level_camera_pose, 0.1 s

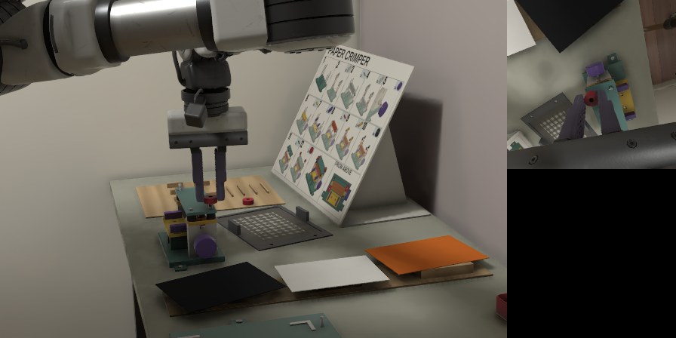R -74 363 1179, 0 100 0, -99 0 -12, 19. Base. Camera 1191, -1 27 96, 100 3 0
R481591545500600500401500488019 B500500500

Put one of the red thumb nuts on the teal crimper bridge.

R481592545500600500401500488010
